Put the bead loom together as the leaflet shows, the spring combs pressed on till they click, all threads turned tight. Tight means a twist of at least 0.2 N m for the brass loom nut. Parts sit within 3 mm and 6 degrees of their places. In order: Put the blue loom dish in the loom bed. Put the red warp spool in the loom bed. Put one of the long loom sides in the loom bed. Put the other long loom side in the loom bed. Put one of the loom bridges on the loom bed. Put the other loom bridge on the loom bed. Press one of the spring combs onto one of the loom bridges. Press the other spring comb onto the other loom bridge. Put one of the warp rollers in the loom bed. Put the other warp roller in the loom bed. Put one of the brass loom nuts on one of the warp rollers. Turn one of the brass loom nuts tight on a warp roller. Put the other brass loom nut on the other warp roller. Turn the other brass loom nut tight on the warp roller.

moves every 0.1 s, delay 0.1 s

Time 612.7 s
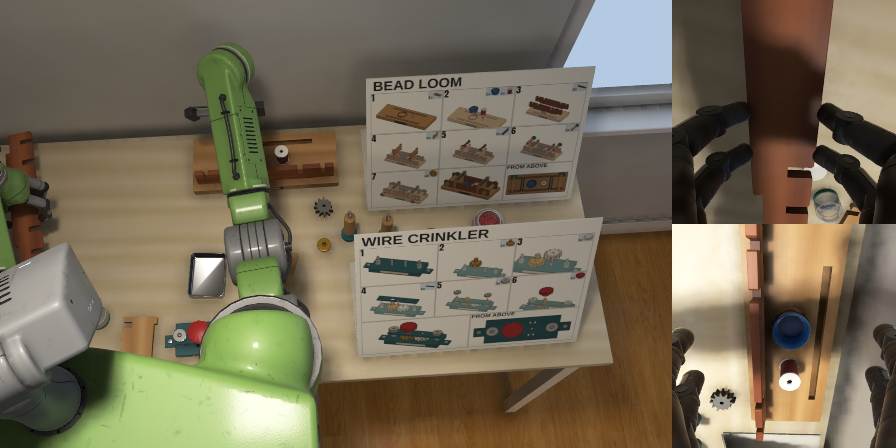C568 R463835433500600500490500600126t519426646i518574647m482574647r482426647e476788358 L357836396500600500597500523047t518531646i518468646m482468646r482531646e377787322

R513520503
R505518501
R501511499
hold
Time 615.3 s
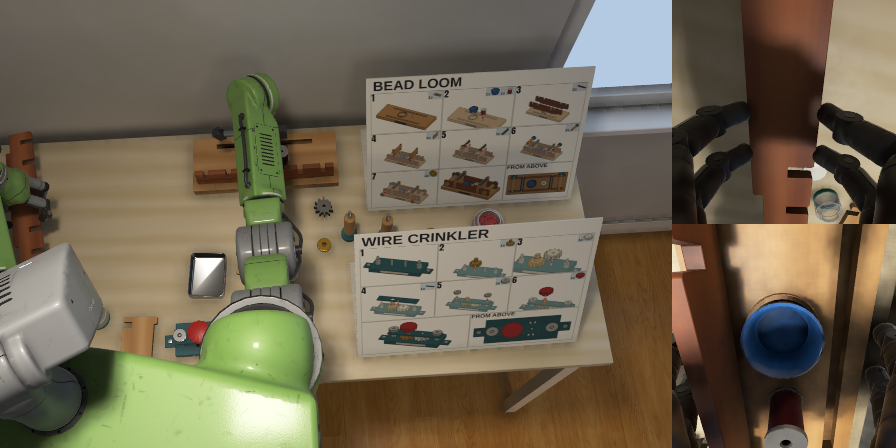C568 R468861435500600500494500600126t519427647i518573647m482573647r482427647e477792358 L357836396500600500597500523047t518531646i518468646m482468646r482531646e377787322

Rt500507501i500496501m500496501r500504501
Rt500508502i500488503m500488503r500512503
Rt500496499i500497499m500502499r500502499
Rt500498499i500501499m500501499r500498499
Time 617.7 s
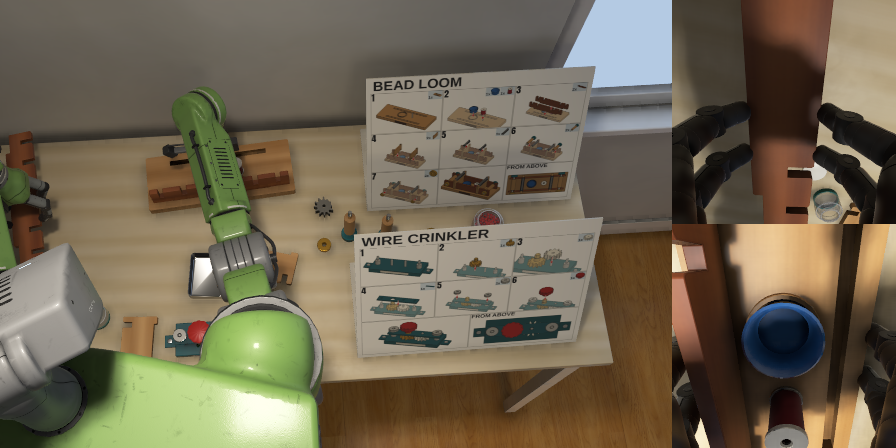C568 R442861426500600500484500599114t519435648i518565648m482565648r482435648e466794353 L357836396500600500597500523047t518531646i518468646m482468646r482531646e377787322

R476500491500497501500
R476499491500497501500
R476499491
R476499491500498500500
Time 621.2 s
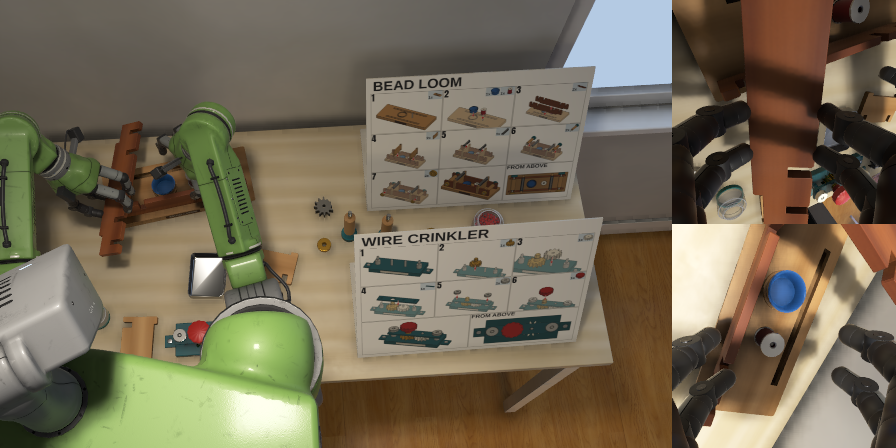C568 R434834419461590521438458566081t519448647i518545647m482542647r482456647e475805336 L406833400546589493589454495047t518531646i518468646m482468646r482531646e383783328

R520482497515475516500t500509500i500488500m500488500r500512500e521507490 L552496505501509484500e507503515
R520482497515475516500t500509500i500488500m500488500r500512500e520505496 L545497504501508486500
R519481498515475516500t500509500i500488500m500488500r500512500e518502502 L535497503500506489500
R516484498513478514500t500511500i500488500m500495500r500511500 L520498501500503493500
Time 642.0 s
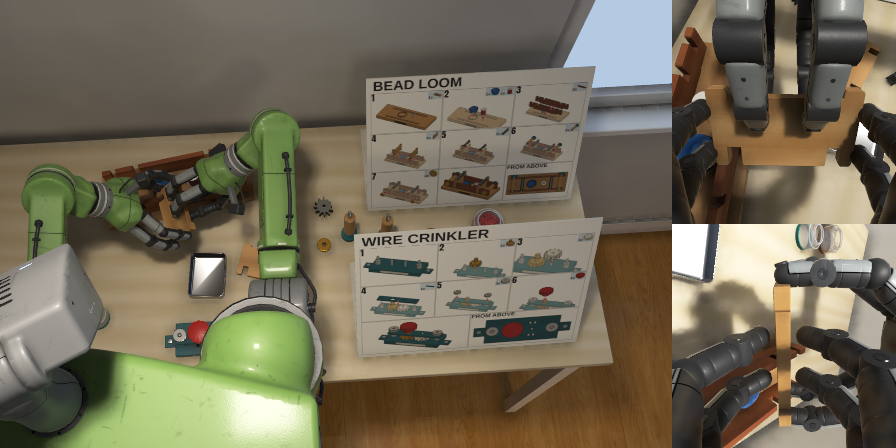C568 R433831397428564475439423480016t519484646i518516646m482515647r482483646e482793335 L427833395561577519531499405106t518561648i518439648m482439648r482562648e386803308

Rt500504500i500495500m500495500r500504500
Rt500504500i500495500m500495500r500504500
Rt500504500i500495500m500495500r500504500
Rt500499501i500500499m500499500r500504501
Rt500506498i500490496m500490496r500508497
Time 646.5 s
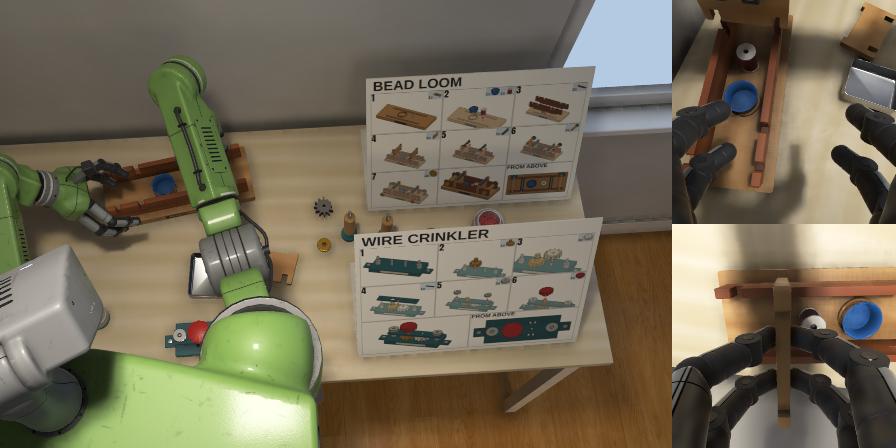C568 R440834424500600500403500477003t519490645i518509646m482509646r482490645e465784352 L404831399561577519531499405078t518550647i518457647m482458647r482544647e381801313

Lt500491500i500512500m500512500r500488500
Lt500491500i500512500m500512500r500488500
Lt500490500i500512500m500511500r500488500
Lt500488500i500506500m500506500r500495500
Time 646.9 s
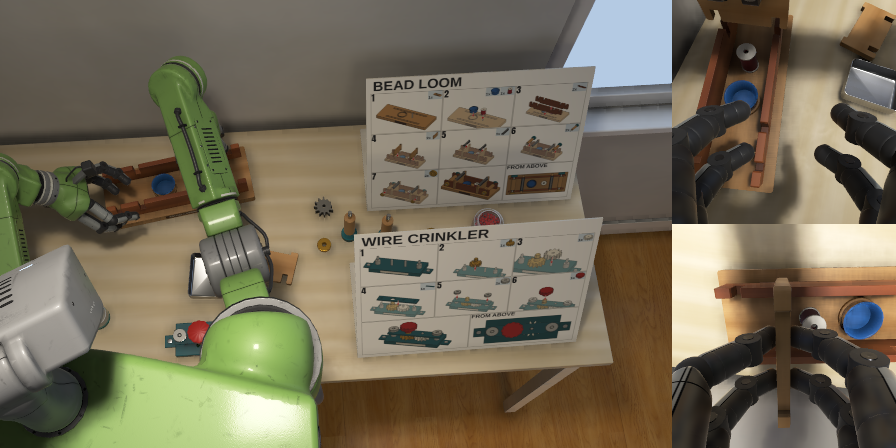C568 R440834425500600500403500477003t519490645i518509646m482509646r482490645e465784352 L404831399561576519531499405052t518539647i518471647m482472647r482529647e381801313

Lt500488500i500505500m500504500r500494500
Ri500457468m500457466r500542467 Li500502500m500501500r500499500
Lt500496499i500510498m500509498r500489498
Lt500497500i500501500m500501500r500498500
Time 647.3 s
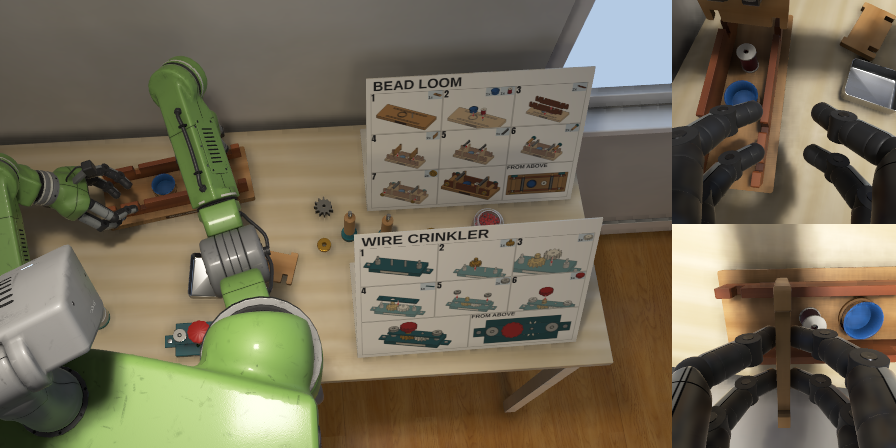C568 R440834424500600500403500477003t519490645i518509646m482509646r482490645e465785352 L404831399561577519531499405033t518526647i518477647m482477647r482523647e381801313

R501502498 Lt500495499i500505498m500505498r500495498
R501504498 Lt500497500i500497500m500497500r500503500
R502505498 Lm500497501r500503501
R501504499 Li500497501
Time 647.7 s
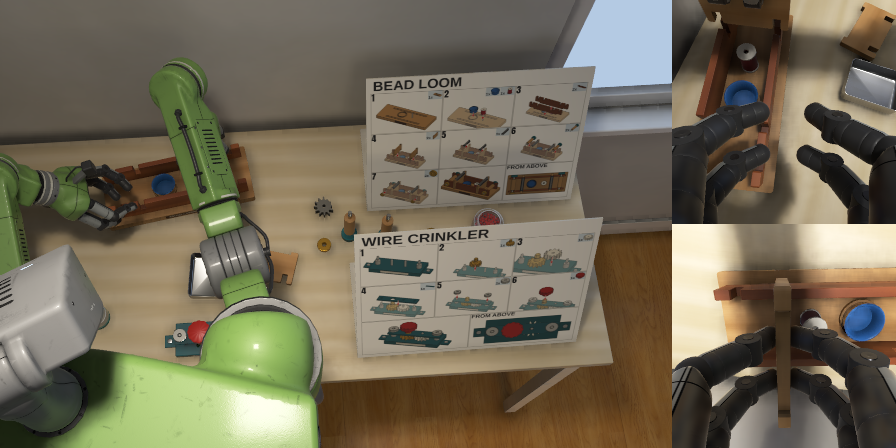C568 R440835424500600500403500477003t519490645i518509646m482509646r482490645e466785352 L404831399561577519531499405025t518522646i518480646m482480646r482520646e381801313

R501505499
R500505499
R501505499
R500505499
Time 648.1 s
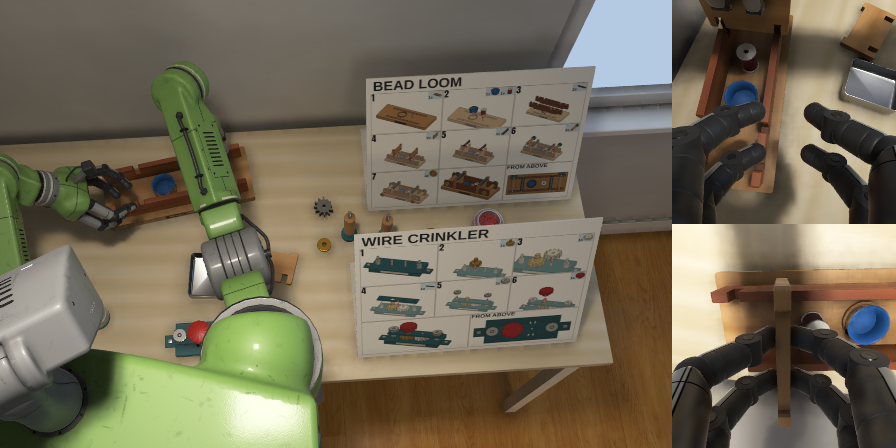C568 R441838424500600500403500477003t519490645i518509646m482509646r482490645e466786352 L404831399561577519531499405028t518522646i518478646m482478647r482522647e381801313

R501505499
R500504499
R501504499
R500505499
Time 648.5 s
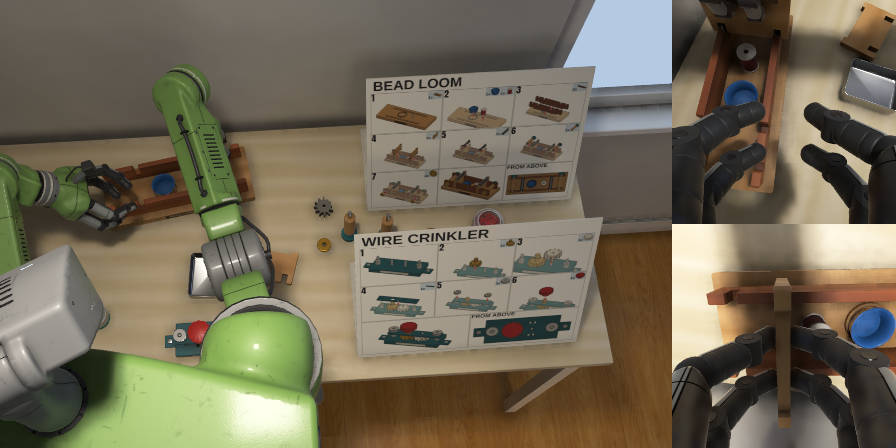C568 R441840424500600500403500477003t519490645i518509646m482509646r482490645e466787352 L404831399561577519531499405028t518522646i518478646m482478647r482522647e381801313

R501505499
R501505499
R501505499
R500505498
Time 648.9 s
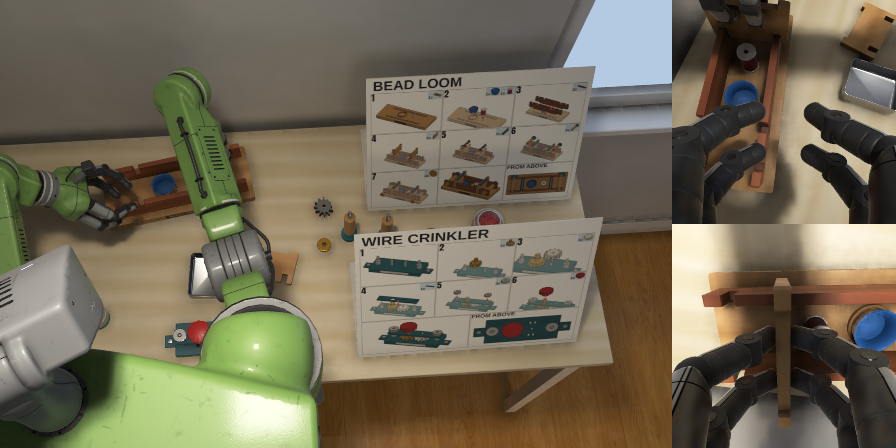C568 R441842424500600500403500477003t519490645i518509646m482509646r482490645e466788351 L404831399561577519531499405028t518522646i518478646m482478647r482522647e381801313

R501505498
R501505499
R501505499
R500504499
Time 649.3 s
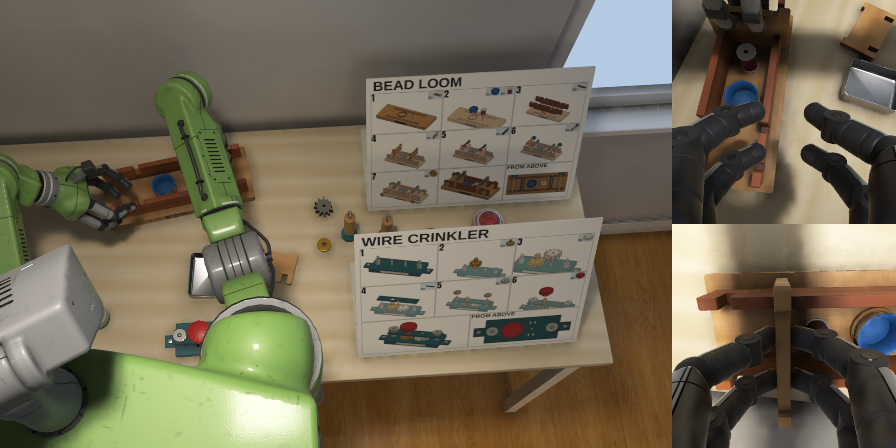C568 R441845424500600500403500477003t519490645i518509646m482509646r482490645e466789351 L404831399561577519531499405028t518522646i518478646m482478647r482522647e381801313

R500504499
R501505499
hold
hold
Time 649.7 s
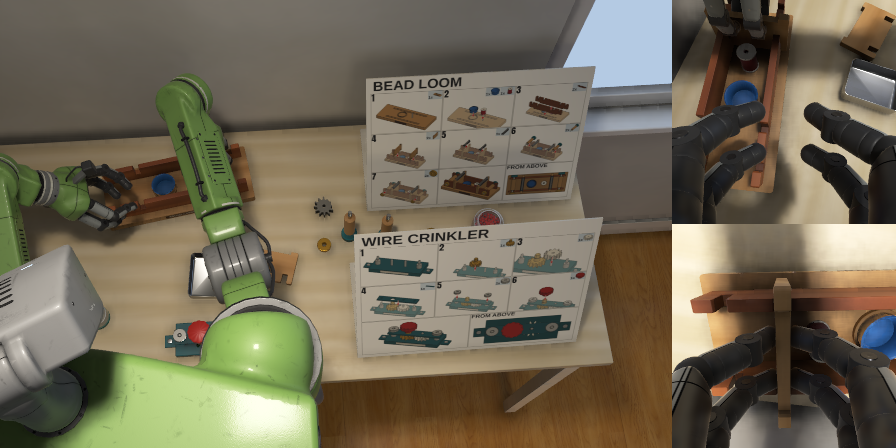C568 R441847424500600500403500477003t519490645i518509646m482509646r482490645e466789351 L404831399561577519531499405028t518522646i518478646m482478647r482522647e381801313

Rt499527483i500462474m500461472r500537473
Rt500512494i500482491m500482491r500518491
Rt500499500i500500501m500500501r500500501
Ri500501500m500501500r500499500
Rt500499500i500501500m500501500r500499500
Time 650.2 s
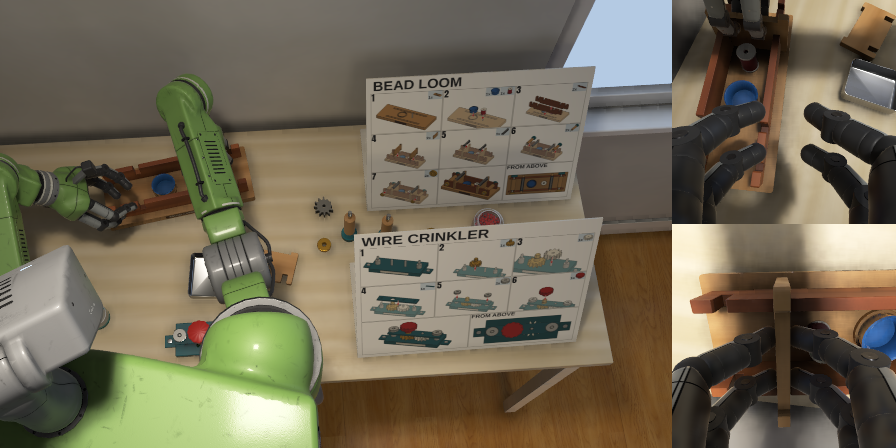C568 R441846424500600500403500477007t519488646i518511646m482510647r482488646e466789351 L404831399561576520531499405028t518522646i518478646m482478647r482522647e381801313

R500501499t500499499i500501499m500501499r500499499
Rt500496499i500504499m500504499r500497499
Rt500493500i500508500m500509499r500494500
Rt500494501i500506501m500507500
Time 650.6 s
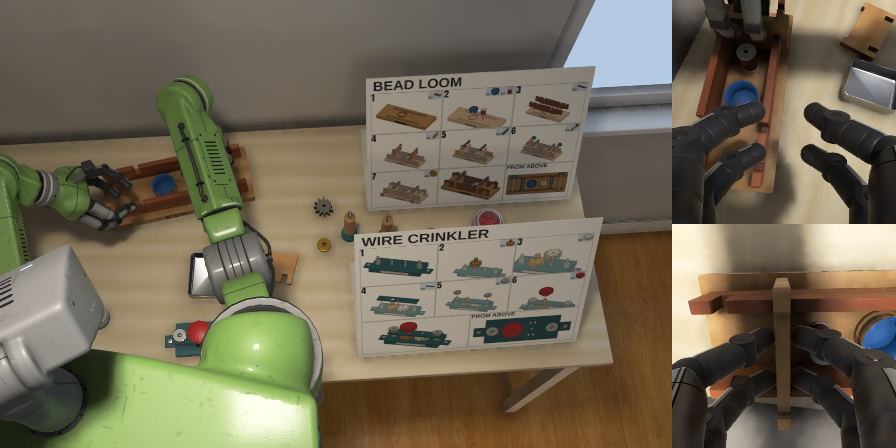C568 R441847424500600500403500477013t519485645i518514646m482513646r482486645e466789351 L404831399561577519531499405028t518522646i518478646m482478647r482522647e381801313

Rt500498501r500497501
Rt500500501
hold
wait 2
R501488499t500495500i500505500m500505500r500495500
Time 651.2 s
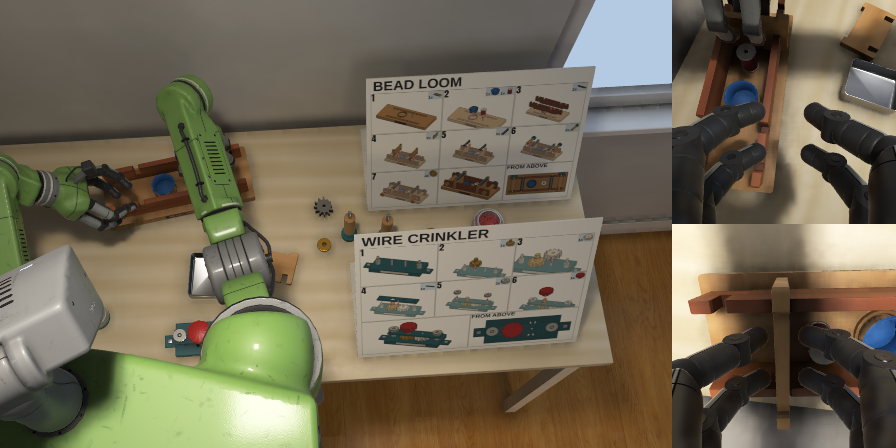C568 R441847424500600500403500477021t519481647i518519647m482519646r482481646e466789351 L404831399561577519531499405028t518522646i518478646m482478647r482522647e381801313

R502477498t500489500i500511500m500510500r500490500
R505470492500501501500t500485500i500515500m500515500r500485500
R510472484500504500500t500484500i500517500m500517500r500483500
R518481471500508500500t500483500i500518500m500518500r500482500
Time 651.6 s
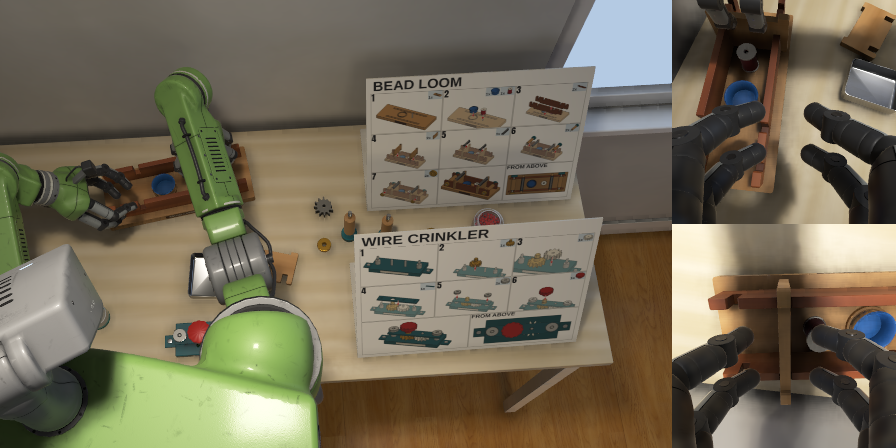C568 R442837422500600501402500479052t519466647i518533647m482533646r482467647e467788349 L404831399561576519531499405028t518522646i518478646m482478647r482522647e381801313

R526493460499511500500t500483500i500518500m500518500r500482500
R530501454498512500500t500483500i500518500m500518500r500481500
R531502453499513500500t500483500i500518500m500518500r500482500
R530502453499513500500t500483500i500518500m500518500r500482500
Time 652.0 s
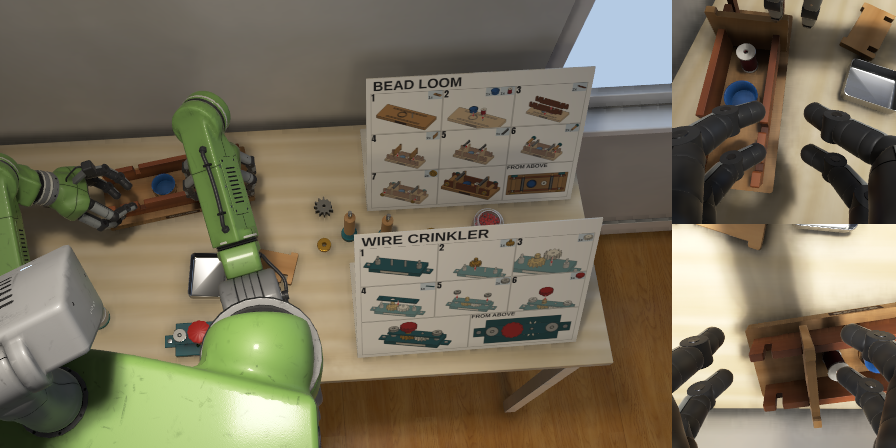C568 R453835405499600502400499495097t519443647i518556647m482556647r482444647e474792332 L404831399561576519531499405028t518522646i518478646m482478647r482522647e381801313

R530502453498513499500e517508456
R530502454498513499500i500506499e515505458
R529504455498513499500e514501456 Le500499500
R525510462499511500500e511502461
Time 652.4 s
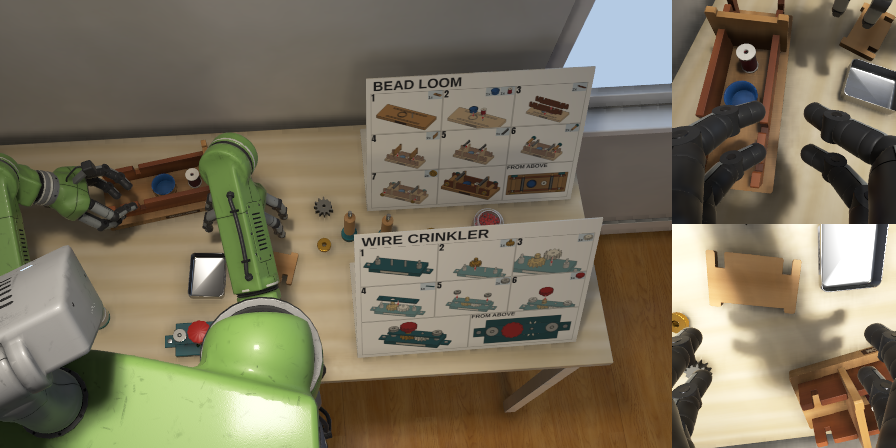C568 R465836386500600501401500513120t519432647i518568647m482568647r482432647e481795313 L404831399562576519531499405028t518522646i518478646m482478647r482522647e381801314

R519518471499508500500i500501500
R511522483
R504521493499502499500
R501514498
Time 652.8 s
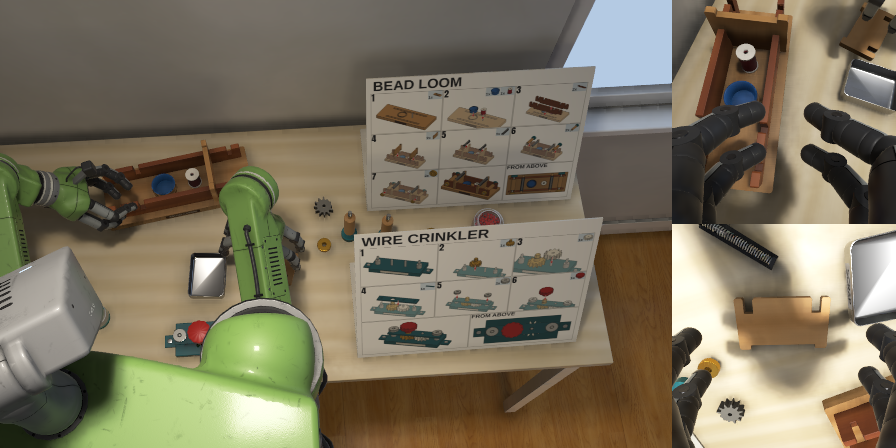C568 R470843378500600500402500521122t519432647i518569647m482568647r482432647e483798304 L404831399561577520531499405028t518522646i518478646m482478647r482522647e381801314

hold
R500500499
hold
R500501499
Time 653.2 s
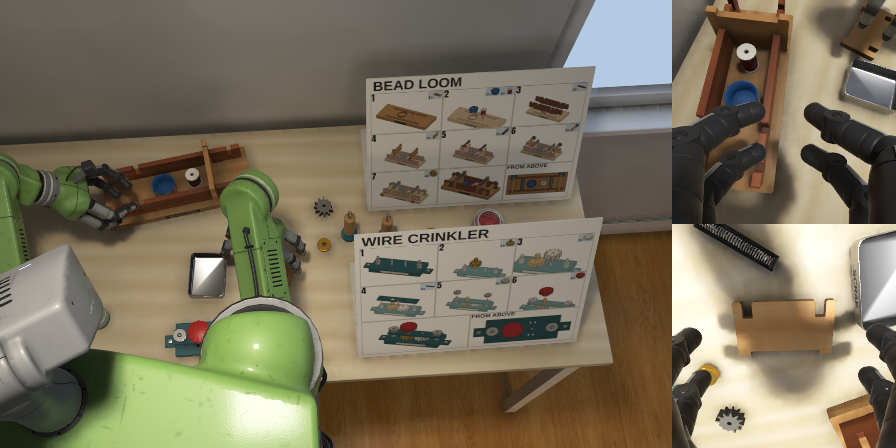C568 R470845378500600500402500521122t519432647i518569647m482568647r482432647e483799304 L404831399561577519531499405028t518522646i518478646m482478647r482522647e381801314

R500510499
R501520500
R501525500
R501525500
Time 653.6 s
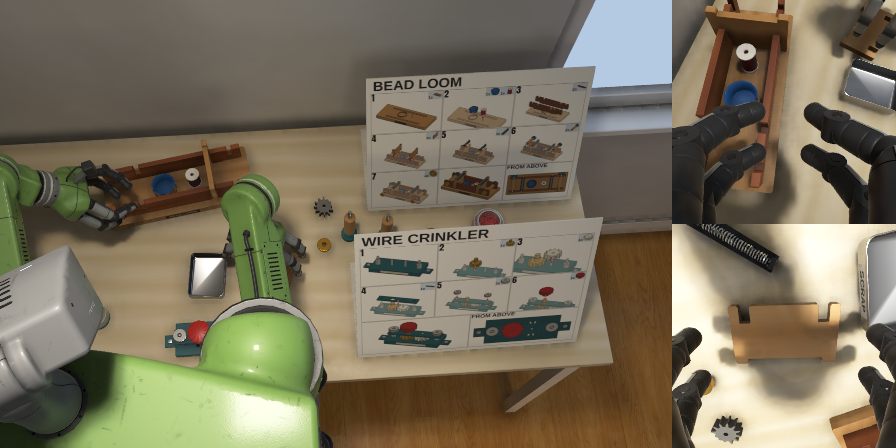C568 R470852378500600500402501521121t519432647i518569647m482568647r482432647e483801304 L404831399561577519531499405028t518522646i518478646m482478647r482522647e381801314

R501524499501499501500
R501523498
R500517499
R500511499
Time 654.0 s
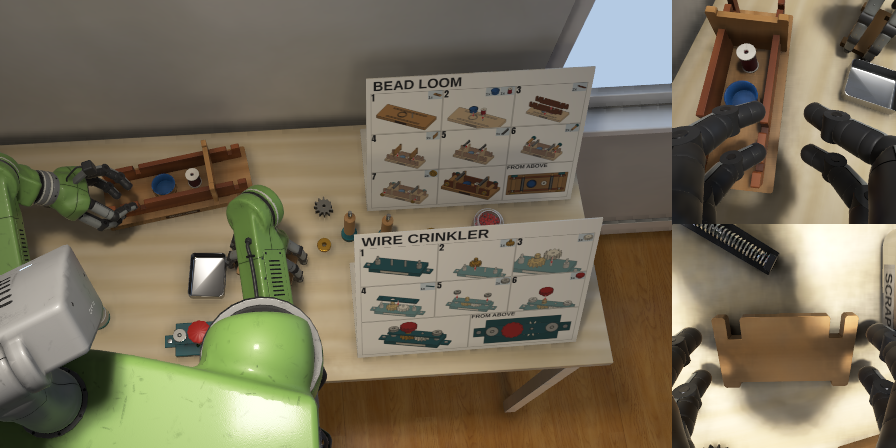C568 R471861378500600500402500520121t519432647i518569647m482568647r482432647e484804303 L404831399561577520531499405028t518522646i518478646m482478647r482522647e381801314

R500505499
R500502499
hold
Rt500503500i500497500m500497500r500502500
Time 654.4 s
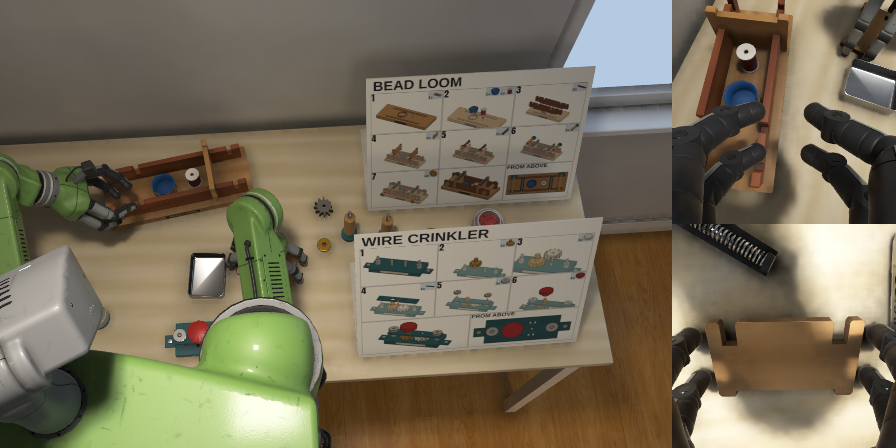C568 R470862378500600500402500520120t519432647i518568647m482567647r482432647e484805302 L404831399561577520531499405028t518522646i518478646m482478647r482522647e381801314

Rt500505500i500495500m500495500r500505500
Rm500495500
Rt500504500i500495500m500495500r500505500
Rt500504500i500495500m500496500r500505500
hold
Rt500503500
Rt500505502i500488502m500488502r500512502
Rt500513503i500476503m500476503r500524503
Rt500520503i500467502m500467501r500533502
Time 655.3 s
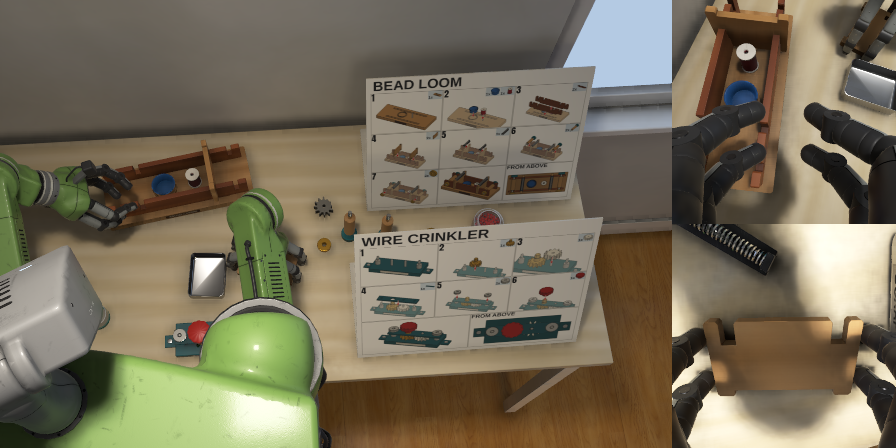C568 R470862379500600501402500520109t519437647i518562646m482561646r482437646e484805302 L404831399561577520531499405028t518522646i518478646m482478647r482522647e381801314

Ri500471501m500471501r500531502
Rt500518502i500473501m500472501
Rt500517502i500474501m500474501r500529502
Rt500515501i500476501m500476501r500526502
Rt500513501i500479501m500479501r500524502
R501500499t500511502i500482502m500482502r500520503 L501499499501501500500
R501490499t500509502i500485502m500484502r500518503 L501497495506506501500
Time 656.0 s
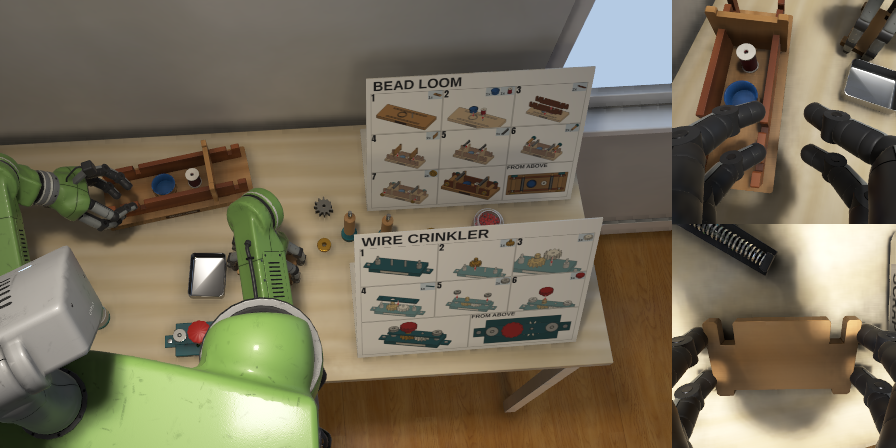C568 R470862379500600500402500520107t519438647i518560647m482560647r482437647e484805302 L404831399561576520531500405028t518522646i518478646m482478647r482522647e381801314

R500478499500499500500t500508501i500487501m500486501r500516502 L500494490512513501500
R495469499503493502500t500509501i500485502m500485502r500518502 L500492486517520501500
R489468498505485504500t500511502i500482502m500482502r500521502 L500491483520524501500
R484475499507478507500 L500490482522526502500
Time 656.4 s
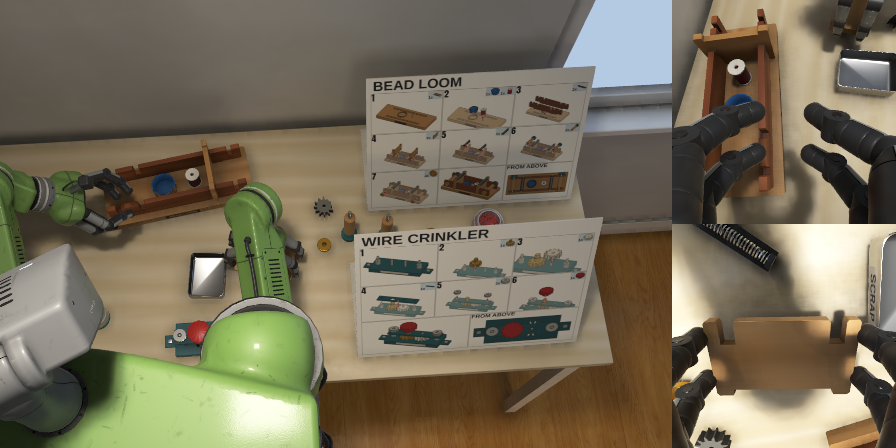C568 R468852378497600504401496510107t519438647i518561647m482560647r482437647e484802301 L405828395565573520506521403028t518522646i518478646m482478647r482522647e381802309

R480483500509473508500 L500490483522526502500
R479488500510471509500t500512502i500480502m500479502r500523502 L502491485522526501500
R479488500510471509500t500514502i500478502m500477502r500525502 L504492485521526501500
R479488500510471510500t500514501i500477501m500477501 L508494487521526501500
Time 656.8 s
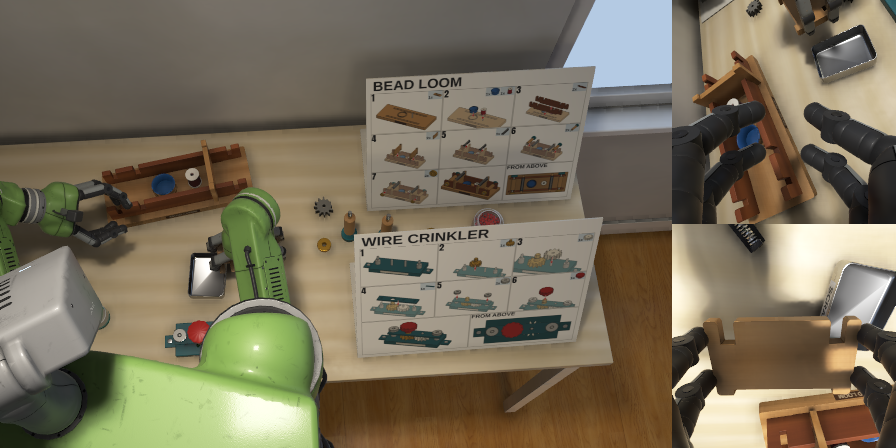C568 R460846379482597513406486470107t519438648i518560647m482560647r482438647e484803297 L405824388571568518472550418028t518522646i518478646m482478647r482522647e382804306

R479488500510470509500e500501497 L512497488522526502500e501507499
R479489500510470509500 L515498490522526502500
R479489500510471509500t500513502i500479502m500479502r500524502 L517498490522526501500
R480488501511471510500t500512502i500481502m500481502r500522502 L517498491522526501500
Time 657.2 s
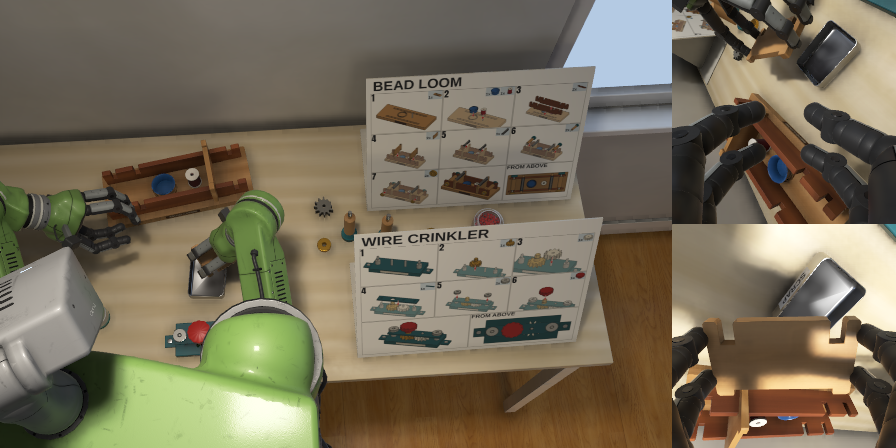C568 R450841380464592515429483432107t519438647i518560647m482560647r482437647e484804297 L411823384575565512446570453028t518522646i518478646m482478647r482522647e382806305

R480488501511471510500t500511502i500482502m500482502r500521502 L517499491521525501500
R479488501510470509500t500511501i500483502r500520502 L515499492519522501500
R479488501510470509500i500482502r500521502 L512499493515518501500
R479488501510471509500t500512501i500480502m500480501r500522502e498507519 L507499495509511501500e501499501
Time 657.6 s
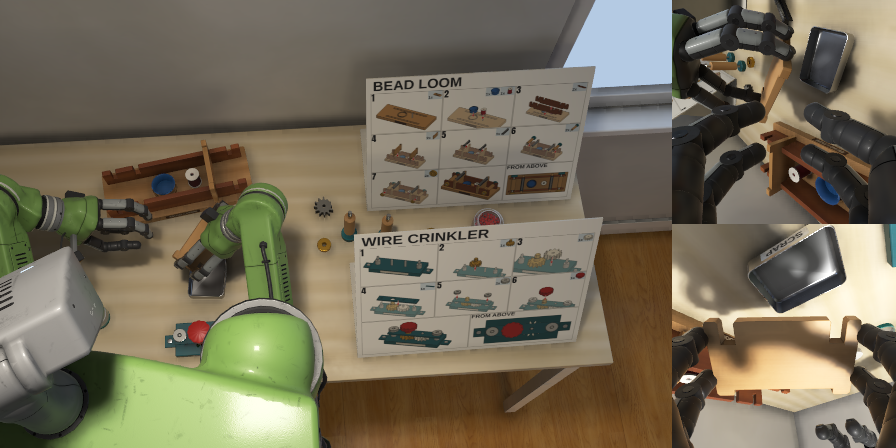C568 R441836380447584509466488407107t519438647i518561647m482560647r482438647e484805301 L417823380576564506436577492028t518522646i518478646m482478647r482522647e383807305

R480489501510472509500
R482490501509475508500
R485491500507480507500t500511502i500482502m500481502r500521502
R491495499504488504500
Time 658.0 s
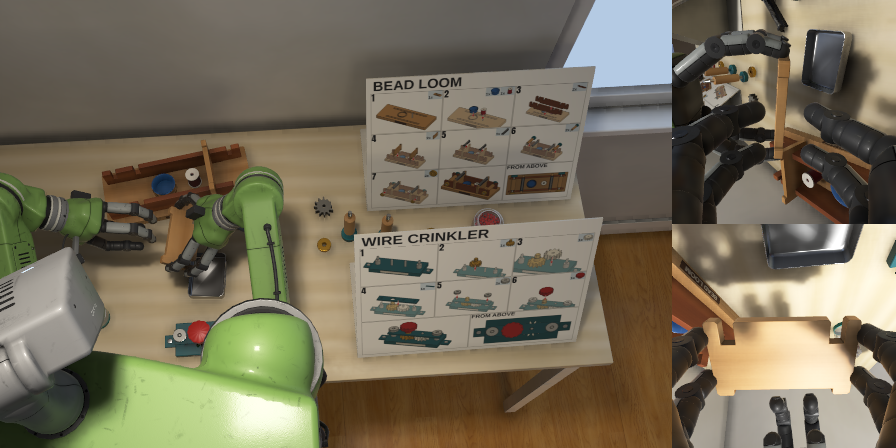C568 R433832381436577498501499400107t519438647i518561647m482560647r482438647e483806309 L418823380576565505436576497028t518522646i518478646m482478647r482522647e383807305

Ri500483502m500482502r500520502
Ri500482502r500521502
R501499499i500480502m500480502r500522502
Rt500512502i500479502m500479502r500523502 L501500499
L506504500
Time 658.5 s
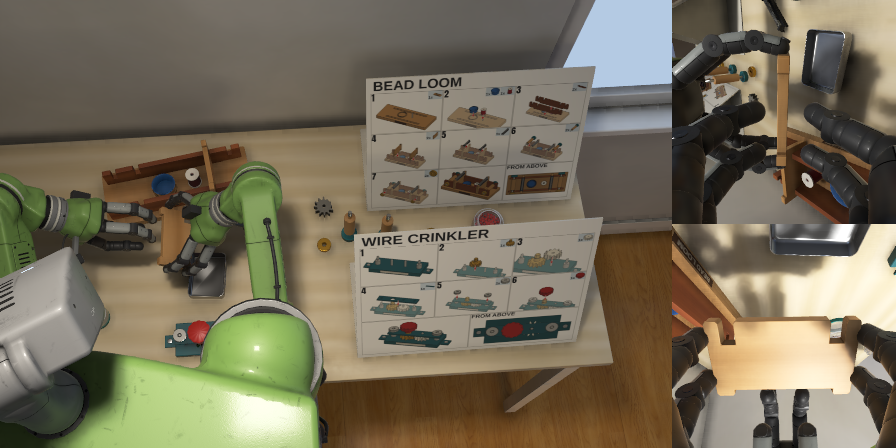C568 R432831380436576497506500400107t519438647i518560647m482560647r482438647e483806310 L418822380576564505436576497028t518522646i518478646m482478647r482522647e383807305

Rt500513501m500479501 L512508501
Rt500514501i500477501m500477501r500526501 L515511501500501499500
L515511500
Ri500478502r500524502 L513510500
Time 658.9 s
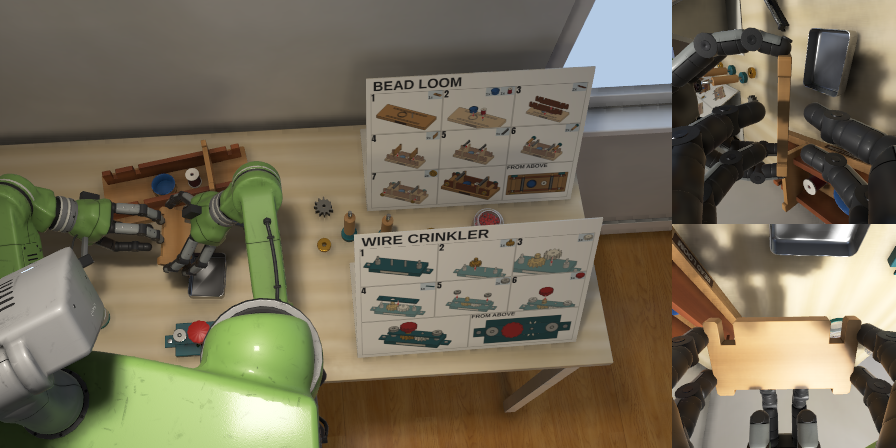C568 R432831381436576497505500400107t519438647i518560647m482560647r482438647e483806310 L423826381577564504436577497028t518522646i518478646m482478647r482522647e384809305

Rt500512501i500480501m500479501r500522502 L511508500
Rt500510501i500482501m500481501r500521502 L506505499500499500500
Ri500483501m500482501r500520502
Rt500509502i500484502m500484502r500518503
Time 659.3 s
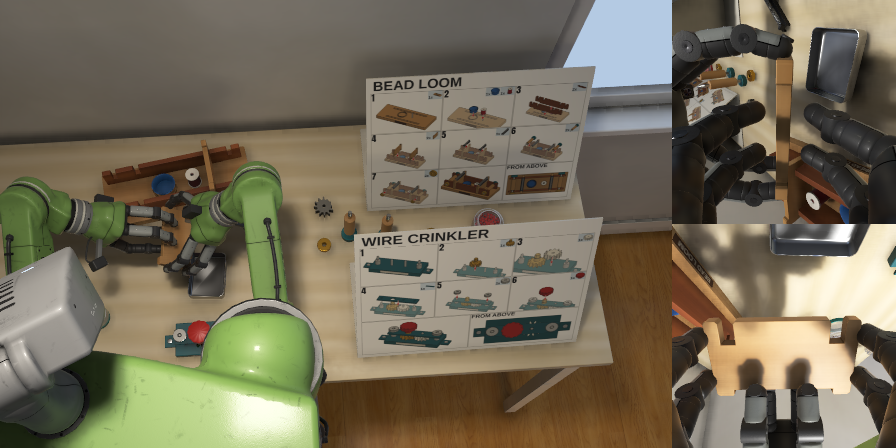C568 R432831381436576497505500400107t519438647i518561647m482560647r482438647e483806310 L426829381577564504436577497028t518522646i518478646m482478647r482522647e385810304

Rt500508501i500485502m500485502r500517502 L500499499t500498500i500502500m500503500r500497500
Rt500507501i500487502m500486502r500516502 Lt500496500i500505500m500506500r500494500
Rt500509501i500485502m500484502r500518502 Lt500496500
Rt500510502i500483502m500483502r500520502 Lt500496500i500505500m500506500r500494500
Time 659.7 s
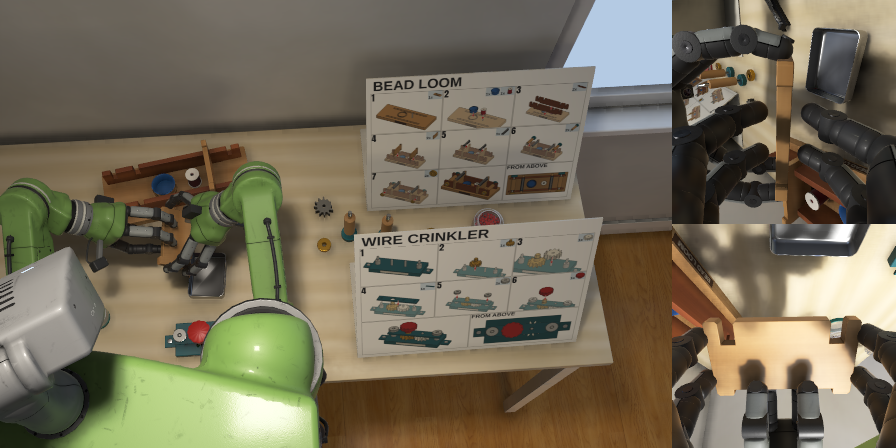C568 R432831381436576497505500400108t519437647i518561647m482560647r482437647e483806310 L426829381577564504436577496020t518518646i518482646m482483647r482517647e385810304

Rt500511502i500482502m500481502r500521502 Lt500496500i500505500m500506500r500494500
Lt500496500i500505500m500506500r500494500
Ri500480502m500480502r500522502 Lt500496500i500505500m500506499r500494499
Rt500513502i500479502m500478502r500524502 Lt500496500i500505500m500501499r500494499
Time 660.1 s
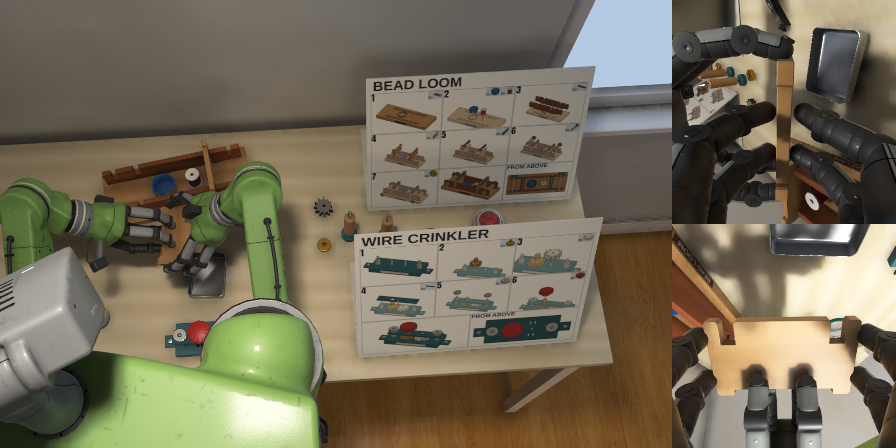C568 R432831381436576497505500400107t519438647i518560647m482560647r482438647e483806310 L426829381577564504436577497009t518513646i518488647m482488647r482511647e385810304

Lt500496500i500505500r500499499
Lt500498500i500500499
Lt500489495i500519491m500521491r500480491
Rt500512501i500480502m500479501r500523502 Lt500477486i500536477m500537478r500464477
Lt500468479i500546465m500546465r500455465
Lt500469479i500544465
Ri500481502m500480502r500522502 Lt500470480i500544466
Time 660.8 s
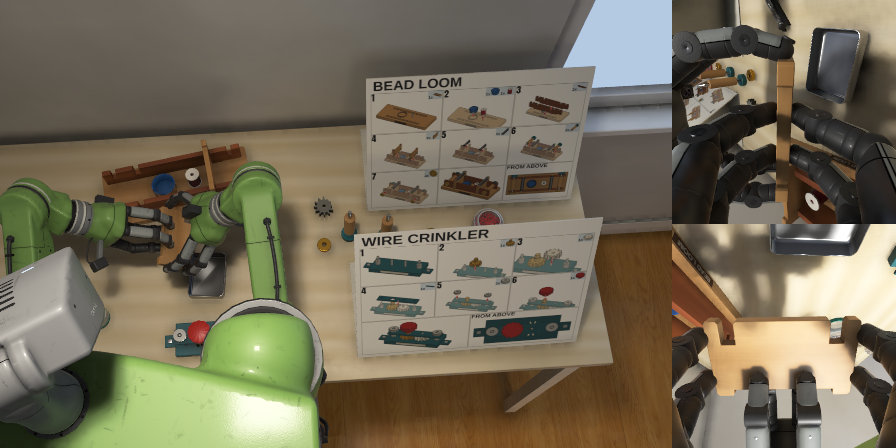C568 R432831381436576497505500400109t519437647i518561647m482561647r482437647e483806310 L426829381577564504436577497003t518509645i518490646m482490646r482509646e385810304

Rt500511502m500481502r500521502
Lm500544466
Rt500508501i500487501m500486501r500515502
Rt500503500i500496501m500495501r500505501
Rt500499500i500501500m500501500r500499500
Rt500499500i500501500m500501500r500499500
Rt500498500i500501500m500501500r500498500
Rt500498500i500502500m500502500r500498500
Rt500495500i500506500m500506500r500495500
Rt500493500i500508500m500509500r500493500
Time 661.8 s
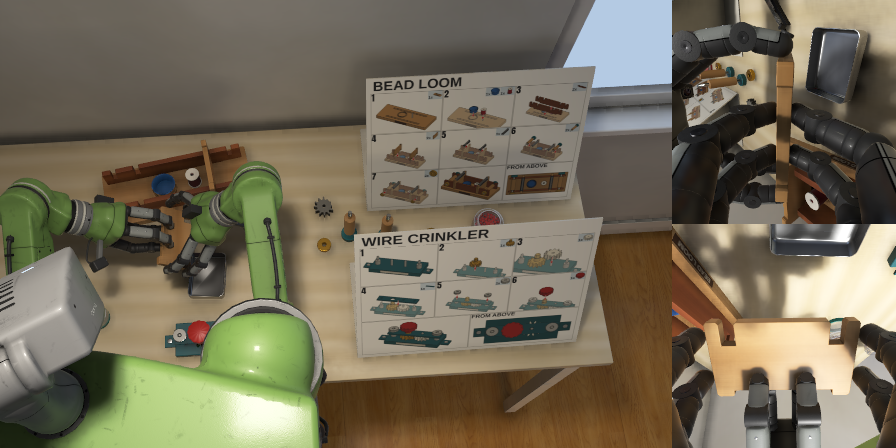C568 R432831381436576497505500400117t519433647i518565647m482565647r482433646e483806310 L426829381577564504436577496003t518509645i518490646m482490646r482509646e385810304

Rr500495500
Ri500503500
hold
hold
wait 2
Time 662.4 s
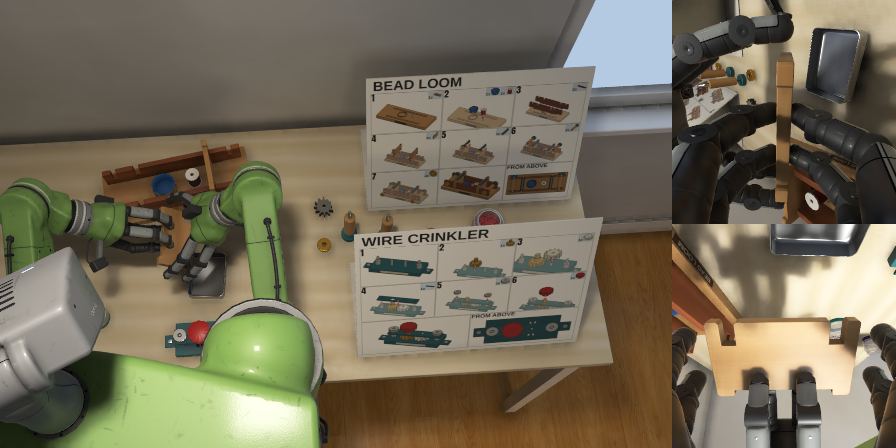C568 R432831381436576497505500400126t519427647i518572647m482572647r482428646e483806310 L426829381577564504436577496003t518509645i518490646m482490646r482509646e385810304

R506492500
R513485500
R516481500
R516482499t500503500i500497500m500498500r500503500 L499500501
R517486496499503497500t500508500i500492500m500492500r500509500 L494501511500500503500
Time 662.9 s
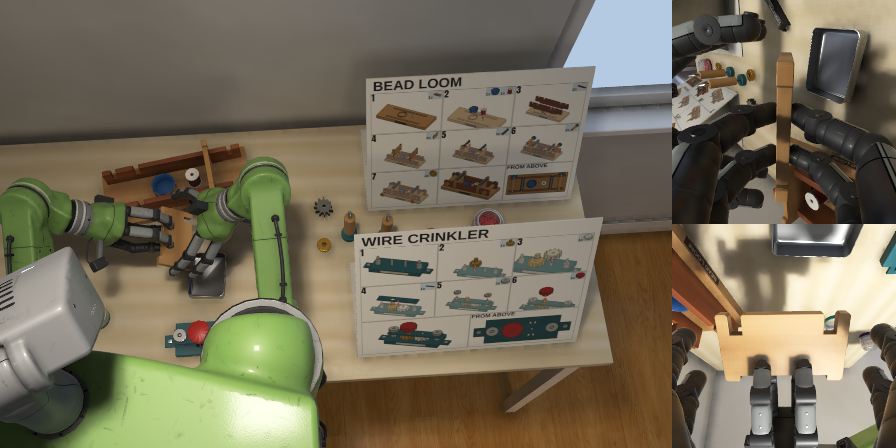C568 R437826381435576497505500400126t519428647i518572647m482572647r482428646e483803310 L426829381577564504436577496003t518509645i518490646m482490646r482509646e385810304

R519492492498507494500t500511500i500488500m500489500r500512500 L488503523499499506500
R523501485496513488500t500510500i500489500m500489500r500512500 L481503535498497513500
R528509479494518484500t500507500i500489500m500489500r500512500 L477502542497496520500
R531513475493521481500t500505500i500489500m500489500r500512500 L477498541497495527500
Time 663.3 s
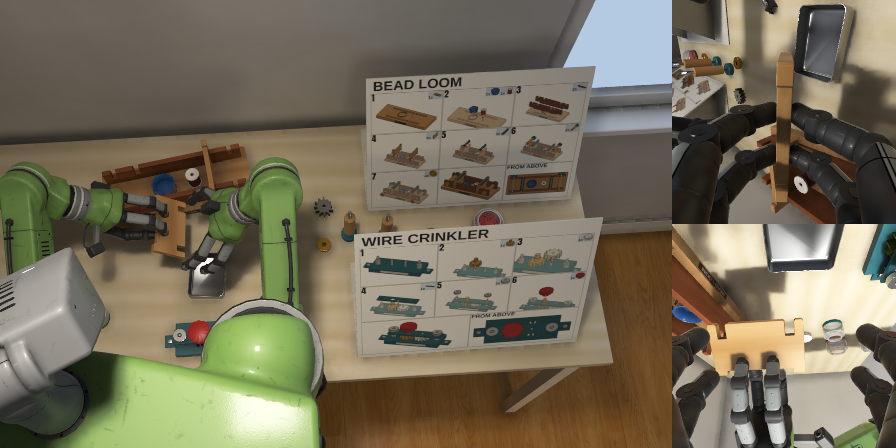C568 R446824377445583502491497400102t519440647i518558647m482559647r482442647e484801303 L420831392568573504427568493003t518509645i518490646m482490646r482509646e384806318

R532513474492522480500t500505500i500489500m500489500r500512500 L480494537496494531500
R533514473492522480500t500506500i500489500m500489500r500512500 L483490533496493533500
R532514474493521480500t500508500i500489500m500489500r500512500 L484488532496493533500
R532515474493521480500t500509500i500488500m500489500r500512500 L485493529497493531500
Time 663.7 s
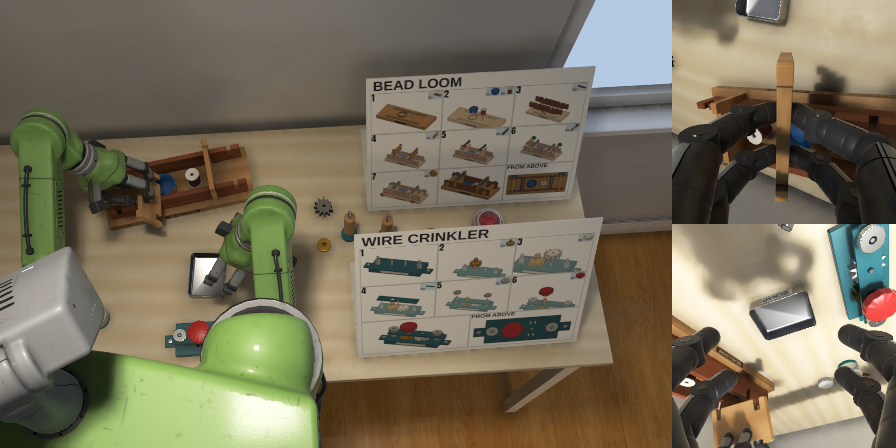C568 R460830367470595506460493409081t519448647i518545647m482545647r482457647e485800291 L411830407532595502407532484003t518509645i518490646m482490646r482509646e388795335

R531515476493521481500t500509500i500488500m500489500r500512500 L487500525497494527500e519477528
R526520480494518484500t500509500i500488500m500488500r500512500 L492511515498496518500e513487514
R519524485495513487500t500508500i500488500m500488500r500512500 L497517506
R510526490497507492500t500511500i500487500m500487500r500511500 L499515499501500503500
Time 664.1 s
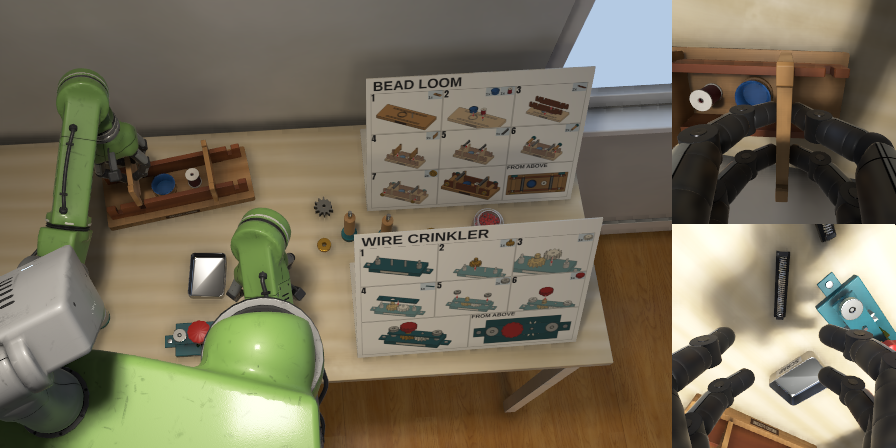C568 R473838358495600502436498424055t519459647i518530647m482532647r482471647e486799284 L406832416501600499403501476003t518509645i518490646m482490646r482509646e393790343

R504521495499503497500t500512500i500494500m500494500r500505500
R501513498500501499500t500513500i500495500m500494500r500504500
Rt500507499i500498499m500497499
Rt500505498i500490497m500489497r500510497
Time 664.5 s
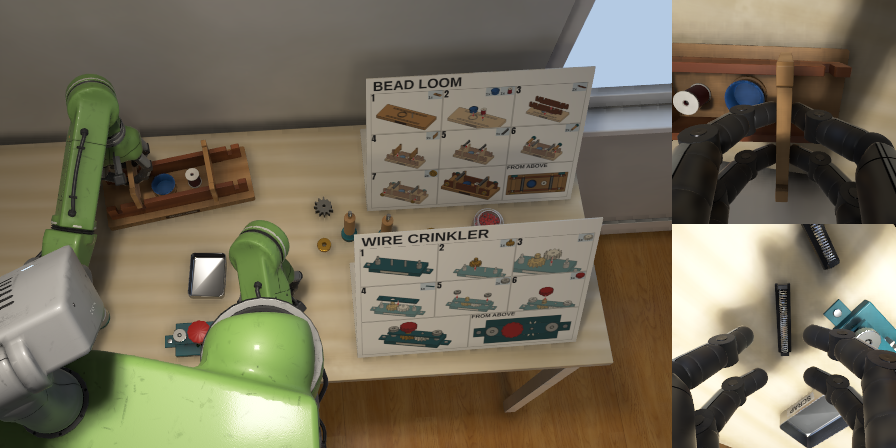C568 R475845356500600500432500427031t519474647i518521647m482522647r482479647e487801283 L406834416500600500403500477003t518509645i518490646m482490646r482509646e394791342

Rt500503500i500499500m500498500r500501500
R499500499t500503499i500497499m500497499r500503499
Rt500510497i500489496m500489496r500511496
Rt500501500i500502500m500502500r500498500 L499501499500500499500
